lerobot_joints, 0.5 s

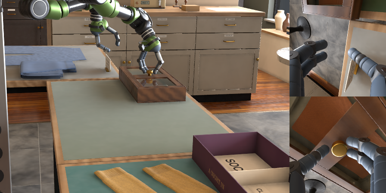R joints -40 34 40 -41 -76 -82, 564 86 86, 0 0 -100, -68 73 0, 29, tips 0 -23 144, 12 23 145, -12 23 145. L joints 25 -6 107 -3 -105 -32, 459 359 152, 56 -6 -83, -82 9 -56, 35, tips 0 27 146, 12 -26 146, -12 -26 146. Torso joints 767. Base. Camera -121 -1893 545, 31 91 -27, 95 -31 2
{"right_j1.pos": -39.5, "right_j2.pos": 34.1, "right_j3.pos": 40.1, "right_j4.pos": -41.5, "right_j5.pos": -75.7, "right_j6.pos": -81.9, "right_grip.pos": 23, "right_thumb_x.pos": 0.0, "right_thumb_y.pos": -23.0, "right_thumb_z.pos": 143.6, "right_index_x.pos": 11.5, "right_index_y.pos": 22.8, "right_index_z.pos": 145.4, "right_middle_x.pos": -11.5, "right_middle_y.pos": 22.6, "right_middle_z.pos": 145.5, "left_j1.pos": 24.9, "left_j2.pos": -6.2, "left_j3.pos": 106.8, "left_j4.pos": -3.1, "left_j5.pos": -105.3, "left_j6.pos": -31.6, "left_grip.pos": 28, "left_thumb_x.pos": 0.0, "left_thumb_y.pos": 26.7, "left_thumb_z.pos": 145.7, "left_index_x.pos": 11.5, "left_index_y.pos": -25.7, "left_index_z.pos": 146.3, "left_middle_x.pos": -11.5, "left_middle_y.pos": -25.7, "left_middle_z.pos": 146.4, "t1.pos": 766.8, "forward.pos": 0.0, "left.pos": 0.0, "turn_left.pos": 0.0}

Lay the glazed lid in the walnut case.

{"right_j1.pos": -36.1, "right_j2.pos": 16.3, "right_j3.pos": 74.4, "right_j4.pos": -39.7, "right_j5.pos": -86.0, "right_j6.pos": -95.3, "right_grip.pos": 31, "right_thumb_x.pos": 0.0, "right_thumb_y.pos": -28.6, "right_thumb_z.pos": 145.2, "right_index_x.pos": 11.5, "right_index_y.pos": 26.8, "right_index_z.pos": 146.4, "right_middle_x.pos": -11.5, "right_middle_y.pos": 27.1, "right_middle_z.pos": 147.0, "left_j1.pos": 24.9, "left_j2.pos": -6.2, "left_j3.pos": 106.8, "left_j4.pos": -3.1, "left_j5.pos": -105.3, "left_j6.pos": -31.6, "left_grip.pos": 28, "left_thumb_x.pos": 0.0, "left_thumb_y.pos": 26.2, "left_thumb_z.pos": 145.6, "left_index_x.pos": 11.5, "left_index_y.pos": -25.8, "left_index_z.pos": 146.2, "left_middle_x.pos": -11.5, "left_middle_y.pos": -25.8, "left_middle_z.pos": 146.3, "t1.pos": 766.9, "forward.pos": 0.0, "left.pos": 0.0, "turn_left.pos": 0.0}
